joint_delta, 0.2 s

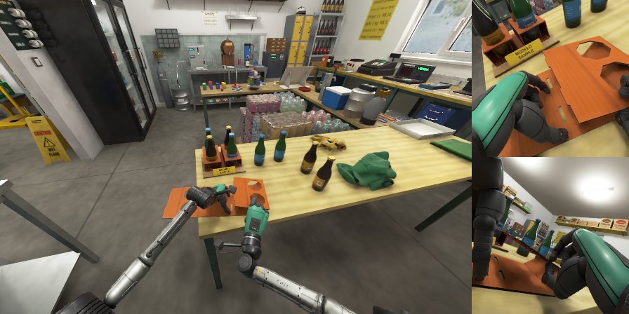R joints 16 20 -64 83 -80 -77 118, 492 -88 44, 86 -16 -49, 45 -25 86, 0, tips 19 40 106, 19 57 106, 6 45 62, -10 43 56, -22 42 51. L joints 21 13 -34 88 15 -55 41, 525 15 17, 0 -35 -94, -100 1 -1, 49, tips 17 -3 124, 15 -90 125, 6 -44 74, -10 -40 66, -22 -39 60. Torso joints 342. Base. Camera 104 -3 593, 79 -3 -61, -4 -100 0

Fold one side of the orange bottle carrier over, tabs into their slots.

R510512483490501524495500t500517488i504484490m500500500r500500500l500500500 L496500498494494511501499t497498500i500500500m500500500r500500500l500500500 B500500500
